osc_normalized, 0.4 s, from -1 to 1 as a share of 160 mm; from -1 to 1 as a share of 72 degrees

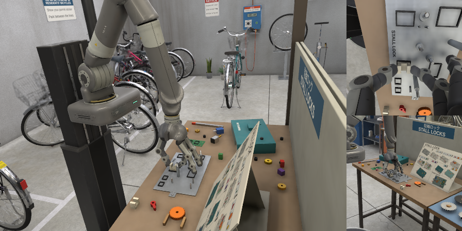R 403 -18 41, -1 -11 -99, 99 12 -3, 25, tips 0 -26 176, 30 98 176, 0 23 178, -30 94 176. Base. Camera 857 -758 599, -47 80 -38, 88 47 -10

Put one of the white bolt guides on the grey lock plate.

[-0.015, -0.024, -0.018, 0.071, -0.037, 0.001, 0.86, 0.000, 0.000, 0.000, 0.000, 0.000, 0.000, 0.000, 0.000, 0.000, 0.000, 0.000, 0.000, 0.000, 0.000, 0.000]
